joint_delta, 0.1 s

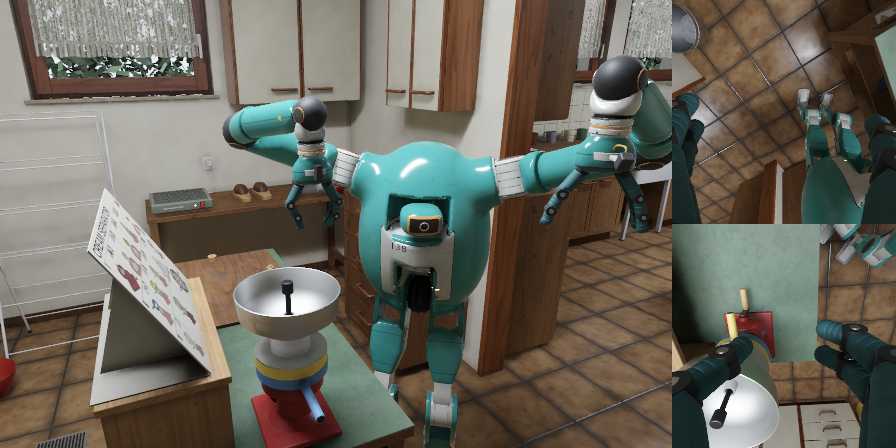R joints 113 75 -73 111 118 -98 -66, 384 -202 373, 0 1 -100, -63 77 1, 50, tips 0 -34 145, 12 33 147, -12 33 147. L joints 108 79 -64 86 -70 115 -48, 441 337 437, 0 -1 -100, 9 -100 1, 126, tips 0 75 145, 12 -74 147, -12 -74 147. Torso joints 481. Base. Camera 1280 127 685, -91 -28 -32, -29 96 -1

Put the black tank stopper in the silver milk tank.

done
